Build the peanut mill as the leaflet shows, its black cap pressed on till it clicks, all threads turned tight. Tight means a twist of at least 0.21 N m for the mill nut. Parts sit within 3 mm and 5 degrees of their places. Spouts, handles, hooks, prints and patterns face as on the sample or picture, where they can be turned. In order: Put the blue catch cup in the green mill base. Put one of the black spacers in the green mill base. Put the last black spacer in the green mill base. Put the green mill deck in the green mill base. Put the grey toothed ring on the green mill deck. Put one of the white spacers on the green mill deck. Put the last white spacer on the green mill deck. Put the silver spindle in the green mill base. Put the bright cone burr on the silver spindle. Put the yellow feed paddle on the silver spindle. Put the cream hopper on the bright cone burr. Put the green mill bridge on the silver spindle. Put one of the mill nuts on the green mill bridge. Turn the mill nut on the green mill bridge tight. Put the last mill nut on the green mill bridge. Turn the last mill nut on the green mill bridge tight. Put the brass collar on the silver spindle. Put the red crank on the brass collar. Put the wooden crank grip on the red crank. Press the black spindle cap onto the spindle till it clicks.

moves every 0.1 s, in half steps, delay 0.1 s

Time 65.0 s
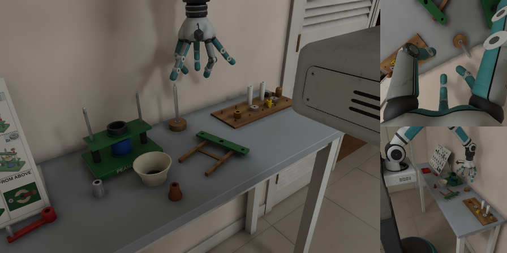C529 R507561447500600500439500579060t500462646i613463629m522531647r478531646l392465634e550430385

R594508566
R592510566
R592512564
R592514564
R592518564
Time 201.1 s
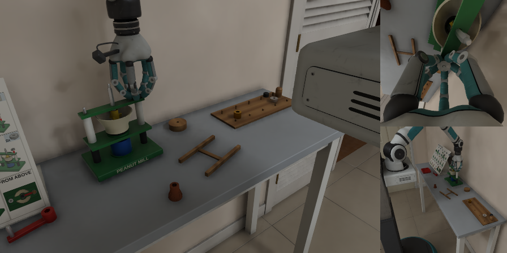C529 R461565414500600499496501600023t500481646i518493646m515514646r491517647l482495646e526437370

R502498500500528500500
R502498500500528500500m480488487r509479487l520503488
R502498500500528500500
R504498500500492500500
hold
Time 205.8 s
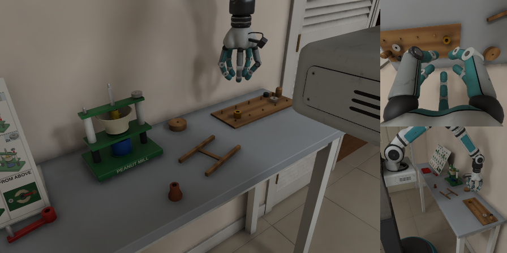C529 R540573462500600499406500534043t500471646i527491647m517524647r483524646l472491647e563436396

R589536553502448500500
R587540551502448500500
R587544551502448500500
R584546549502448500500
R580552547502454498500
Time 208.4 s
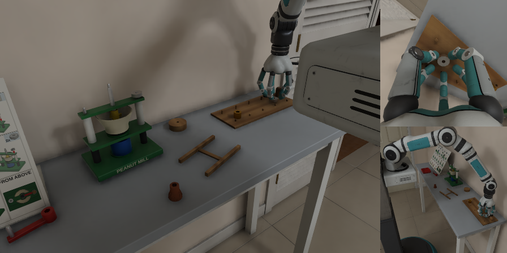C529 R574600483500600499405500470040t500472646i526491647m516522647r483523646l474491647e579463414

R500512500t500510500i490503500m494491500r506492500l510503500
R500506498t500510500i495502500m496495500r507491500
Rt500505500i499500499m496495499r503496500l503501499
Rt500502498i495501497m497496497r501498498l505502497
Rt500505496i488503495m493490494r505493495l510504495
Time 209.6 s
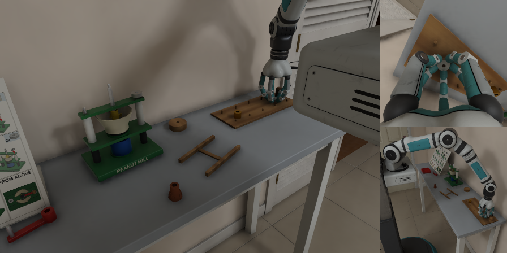C529 R574601483500600499405500470023t500481646i519495647m512516647r488516646l481494647e579464414

R472434480500492500500
R449426466500484500500
R434424455500474500500
R427428450500466500500
R423432448500462500500
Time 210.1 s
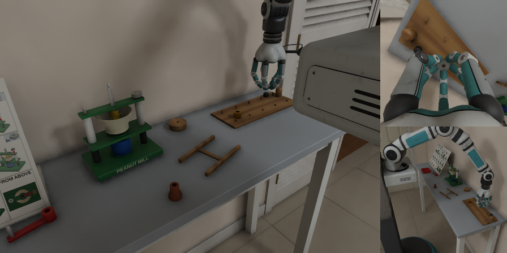C529 R561583475500600500412500453023t500481646i519495647m512516647r488516646l481494647e573446405

R421436447500460500500i484503492m489487491
R421440447498460500500
R421440447498462500500
R419442447500462500500
R419444445500462500500
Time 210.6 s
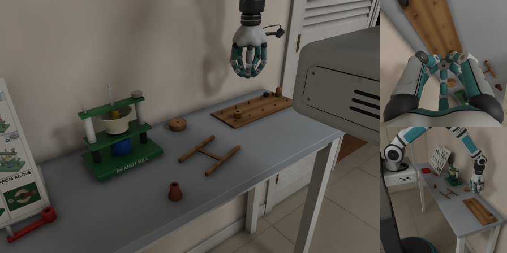C529 R539567461501600500434501425023t500481646i518494647m512516647r488516646l481494647e563432393

R417446445498460500500
R417448445498460500500
R417448445500462502500
R417450443500462502500
R417452443498462500500
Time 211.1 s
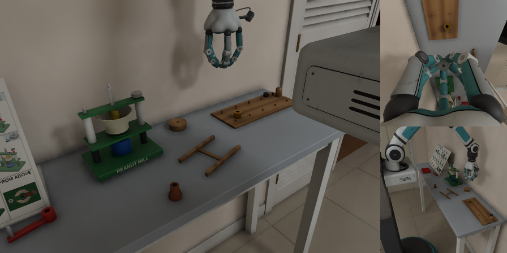C529 R516554446500600501465501406023t500481646i518494647m512516647r488516646l481494647e555423380

R417454443498462500500
R415456443500462502500
R415458443500460502500
R415460443498460500500
R415462443498462500500
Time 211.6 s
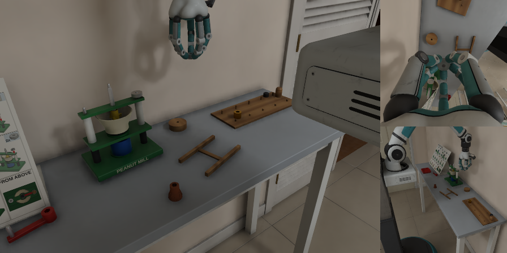C529 R493543431501600500501500400023t500481646i518494647m512516647r488516646l481494647e548420370

R413464441500462500500
R413466441500462502500
R412470439498462502500
R412476439498462500500
R410482439500462500500
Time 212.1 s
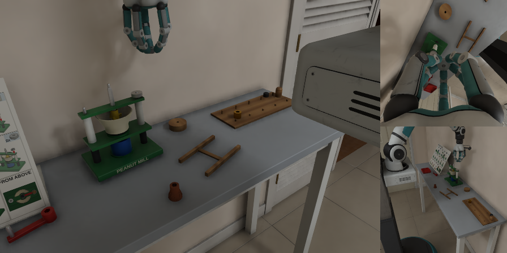C529 R468535416501600500535500406023t500481646i518494647m512516647r488516646l481494647e539421363

R409486440500460502500
R409496440500460502500
R410506439500462502500
R415526441498462500500
R423544446498464500500i484503492m488488491l517505491
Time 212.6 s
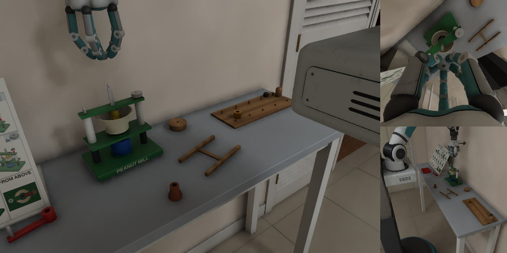C529 R443536400501600500566500425023t500481646i518494647m512516647r488516646l481494647e526430358

R440570459500472502500
R457582470500480502500
R479576484
R494558495
R502538500
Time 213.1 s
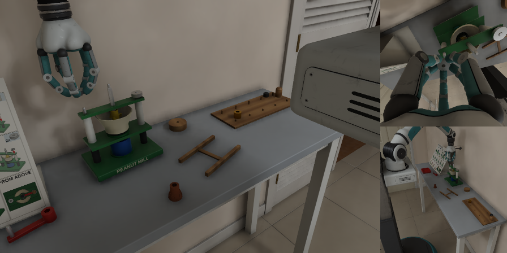C529 R432555393501600500577499436023t500481646i518494647m512516647r488516646l481493647e515443358

R504524500500500502500
hold
R504502500i484502492m489487491r510489492l516507491
hold
hold
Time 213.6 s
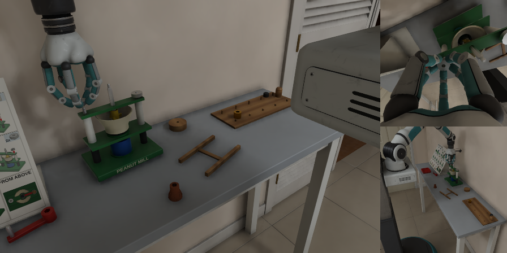C529 R433559393500600500577500436023t500481646i518494647m512516647r488516646l481494647e515445359

hold
hold
R504496500
R506494499
hold
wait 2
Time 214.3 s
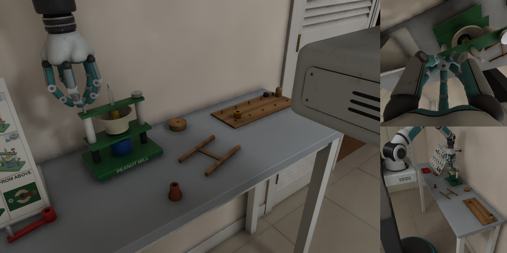C529 R433558393500600500577500436023t500481646i518494647m512516647r489516646l481494647e515444358

R502500500i485503492m488488491r508488492l517505490
R504502500
R506504499
R506506499
R504508500
R504510500
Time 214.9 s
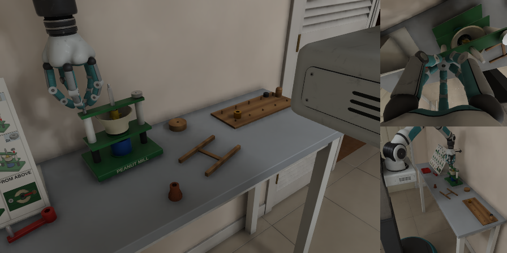C529 R433560393500600500577500436023t500481646i518494647m512516647r488516646l481493647e514445359

R504510500
R504510500
R502508500
R502504500
hold
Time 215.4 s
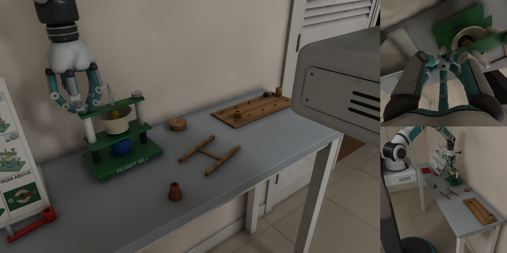C529 R433563393500600500577500436023t500481646i518494646m512516647r488516646l481493647e514447359

R502498500l516506491
hold
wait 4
R502498500500514500500
R502498500500542500500
R502500500500564502500
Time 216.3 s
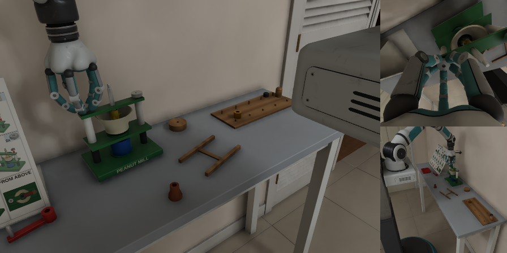C529 R433563393501600500568500427023t500481646i518494646m512516647r488516646l481494647e514447359

R502500500500574502500
R502500500500576500500
R502498500500576500500
R502500500500576500500
R502500500500576500500
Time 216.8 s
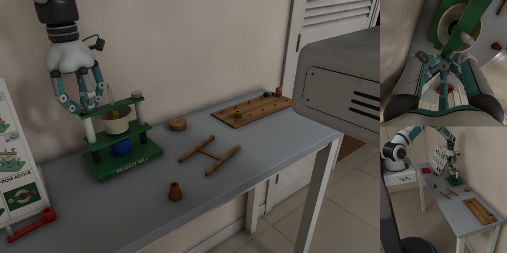C529 R433563393501600500507500400023t500481646i518494647m512516647r488516646l481494647e514447359

R502498500500576502500
R502500500500576502500
R502500500500576500500
R500498500500576500500
R500500500500574500500
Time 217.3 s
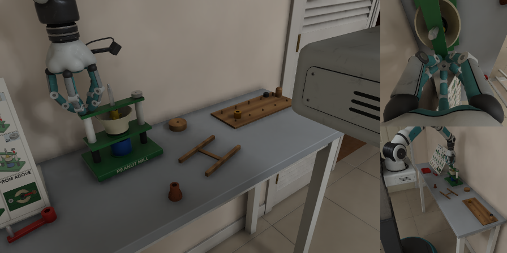C529 R433563393501600500442500419023t500481646i519494647m512516647r488516646l481494647e514447359

R502500500500574502500
R502498500500576502500
R500498500500576500500
R500500500500576500500
R502500500500576500500t500511494m487488491r508489493l516507491
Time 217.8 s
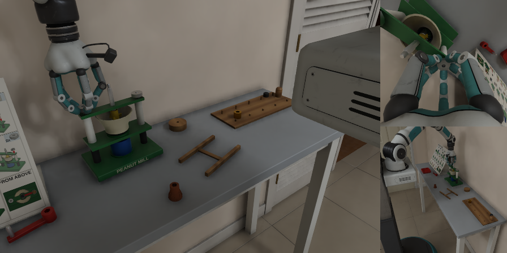C529 R433563393501600500404501473023t500481646i519493647m512515647r489516645l481493647e514447359

R502500502500576502500
R502498502500576502500
R502498502500576500500
R500500502500576500500
R500500502502574500500
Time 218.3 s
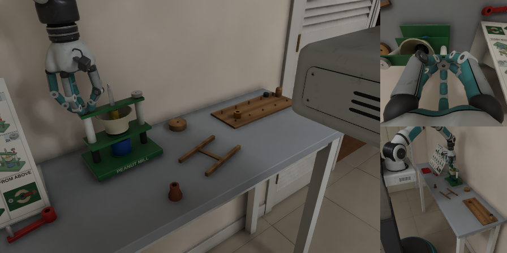C529 R433563393501600499409501541023t500481646i518493647m512515647r489516645l481494647e514447359

R502500500502574502500
R502498502500576502500m487489491l516505491
R502498502500576500500
R502500502500576500500
R502500502500576500500
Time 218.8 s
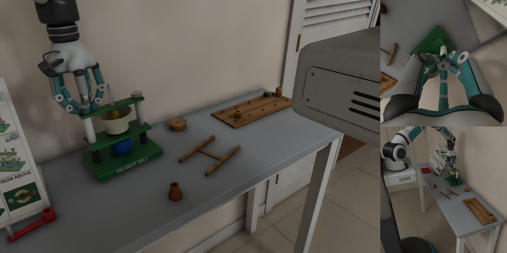C529 R433563393500600499455501589023t500481646i518493646m512515646r488516646l481493647e514447359

R502500502500576500500
R502500502502576500500
R502500502502576500500
R502498502500574502500
R502498502500574502500
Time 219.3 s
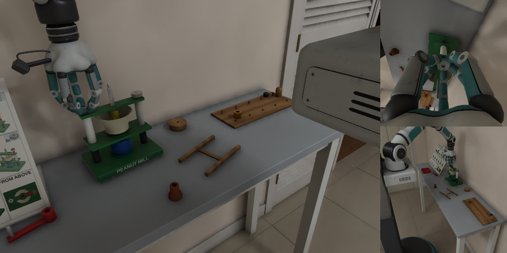C529 R433563393500600499522501598023t500481646i518494646m511516646r488516646l481493647e514447359

R502500502502576500500
R502500500502576500500
R502500500500576500500
R502500502500576500500
R504500502500576500500
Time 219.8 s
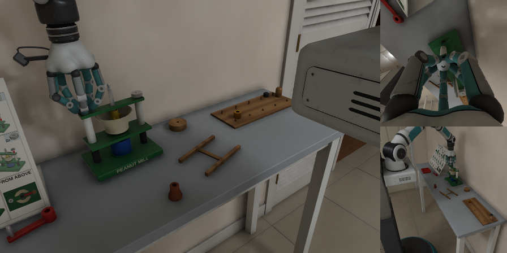C529 R433563393500600500579500562023t500481646i518494646m511516646r488516646l480493647e514447359

R504500500500576502500i486503493m489488492r509489493l516507491
R502500500500576500500
R502500500500574500500
R502500500502574500500
R504500500502562500500
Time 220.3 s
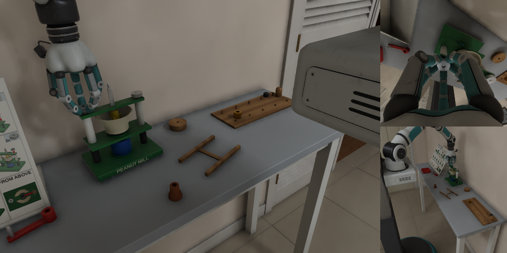C529 R433563393500600500600500498023t500481646i518494646m512516647r488516646l480494647e514447359

R504500500500534500500
hold
hold
R504498500500496500500t500508496i488502495m490490493r507491495l514505493
R502498500500492500500t500503499i495501498m496496498r503496498l505502498
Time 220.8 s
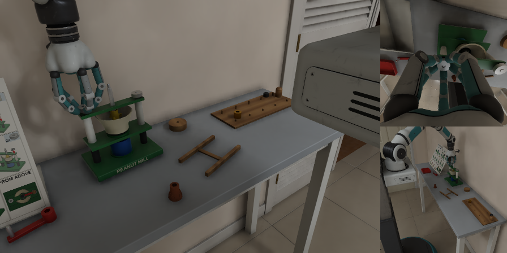C529 R433563393500600500599500484023t500481646i518494646m512516647r488516646l480494647e514447359

R502498500500488500500t500499500i500500499m501500500r500501500l499500500
R504496500500478502500i500499500m501500500
R504498500500446502500i500499500m501500500r500501500
R502498500500414500500t500499500i501499500m500501500l500500499
R504498500500398500500t500497499i502499499m501502499r499502499l498500499
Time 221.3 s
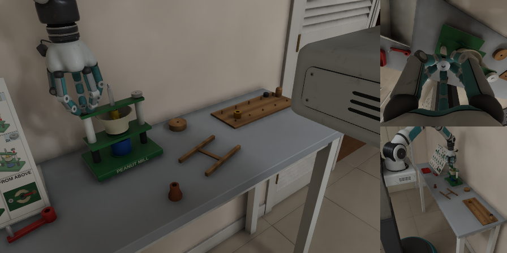C529 R433563393500600500597500523028t500479646i520494647m513517647r486518647l479493647e514446359

R504496500500396500500t500496500i504499500m502503500r499503499l496499500
R504496500500396500500t500496499i503499500m502502499
R502498500500394500500t500499500r499501500
R502498500500394500500t500499501i502499500m501502500
R504498500500396500500m501501500r500500501
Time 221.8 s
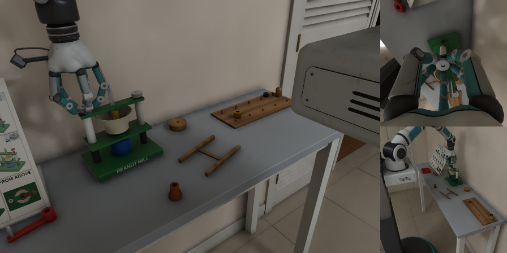C529 R433563393500600500536500593034t500475646i523493646m515520646r485521646l475492647e514447359

R504496498500396500500
R504496498500394500500t500499500
R502498500500394500500
R502498500500394500500
R504498500500394500500
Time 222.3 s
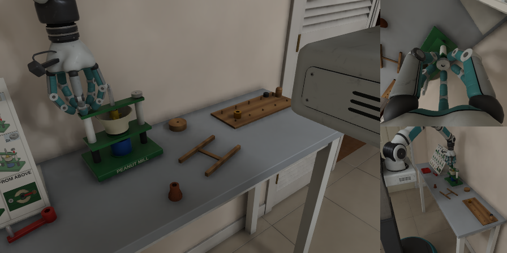C529 R433563393500600500444500583036t500474647i525492647m515521646r485521647l475492647e514447359

R504498500500396500500
R504498500500396500500
R502498500500394500500
R502496500500394500500
R504498500500396500500
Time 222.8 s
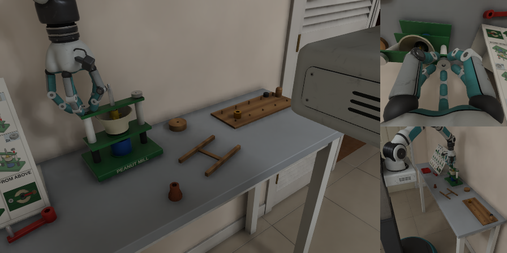C529 R433563393500600500400500501036t500474647i525492647m515521646r485521647l475492647e514447359

R504498500500396500500
R502498498500394500500
R502496498500394500500
R504496500500394500500
R504496500500396500500
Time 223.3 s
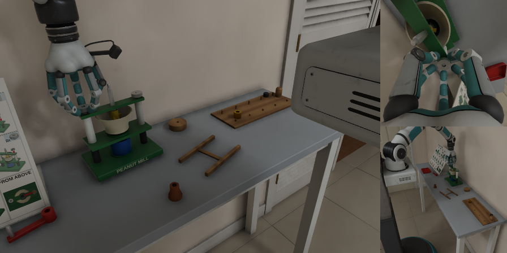C529 R433563393500600500443500418036t500474647i525492647m515521646r485521647l475492647e514447359

R504498500500396500500
R502498500500394500500
R502498500500394500500
R504498498500394500500
R504498498500396502500
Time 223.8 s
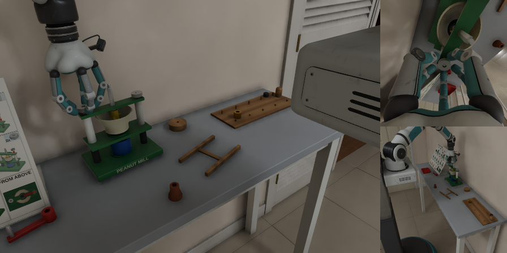C529 R433563393501600500535500406036t500474647i525492647m515521646r485521647l475492647e514447359

R504496500500396502500
R504496500500414500500
R504498500500454500500
hold
hold
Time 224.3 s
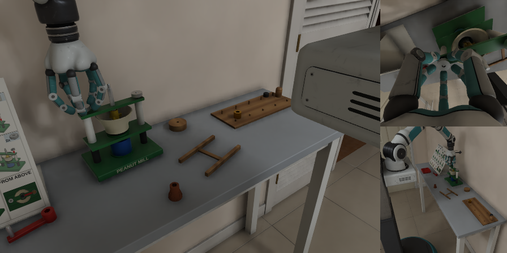C529 R433563393500600500581500441036t500474647i525492647m515521646r485521647l475492647e514446359

R504496500500504500500t500501500i499500500m499499500r501499500l502500500
R504498500500510500500t500505500i495502500m497496500r503496500l505501500
R504498500500516500500r503496500l506502500
R504498500500524500500t500505500i495502500m497496500r503495500l506502500
R502496500500552500500t500501499i498500499m499499499r501498498l502501498
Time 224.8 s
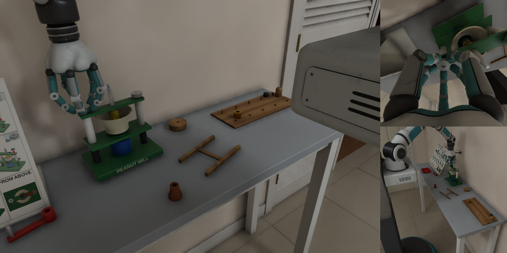C529 R433563393500600500574500432027t500479647i521493647m513517647r487518647l479493648e514446359

R502498500500582500500t500503498i494502497m497496497r504494496l507502496
R504498500500598500500t500506496i490503494m494492494r507491494l512503493
R504496500500604500500t500509495i487505492m491489492r509488492l515504492
R502496500502606500500t500508496m491490493
R502496500502606500500i488504494
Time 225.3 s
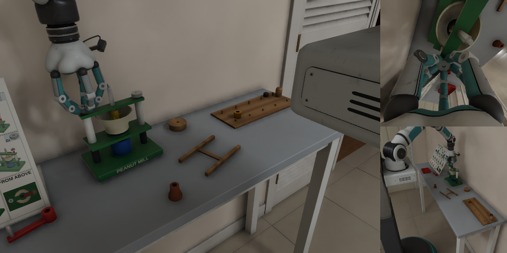C529 R433563393501600500497500400024t500481645i519494645m513516645r489516645l481494646e514447359

R502496500500606502500r507488493l513504493
R502496500500606502500m490491494
R502496500500604500500
R502496500500604500500
R502496500500606500500
